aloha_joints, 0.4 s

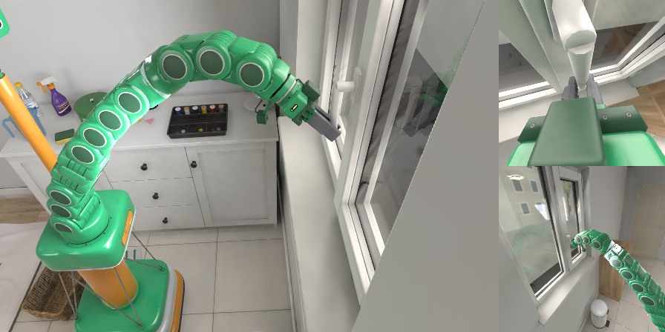R joints 14 13 -2 4 -6 24 -7, 870 -187 1416, 74 -28 -62, -17 -96 24, 20. Camera 707 -768 1906, -3 71 -71, 100 -2 -6
[0.243, 0.228, -0.039, 0.073, -0.105, 0.423, -0.121, 0.22]

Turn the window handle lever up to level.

[0.348, 0.209, -0.122, 0.116, -0.267, 0.358, -0.188, 0.00]
